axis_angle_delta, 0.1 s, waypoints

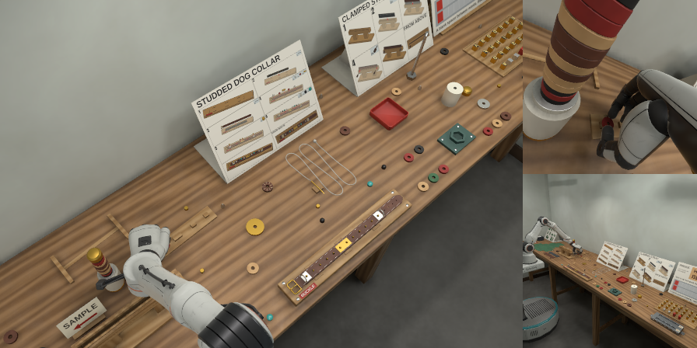R 745 -18 22, 7 -3 -100, 86 -50 7, 7, tips 25 45 154, 26 84 157, 9 62 100, -14 57 90, -30 56 81. Base. Camera 113 120 1361, 39 -36 -85, -68 -73 0

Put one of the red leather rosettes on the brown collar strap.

position: 0.0 0.0 2.9; rotation: -0.11 0.99 -0.03 0.2; gripper: 0.0; thumb: 0.1 0.4 -0.1; index: 0.0 -0.5 -0.2; middle: 0.0 0.0 -0.4; ring: 0.0 0.1 -0.4; little: 0.0 0.1 -0.4
base: 0.0 0.0 0.0
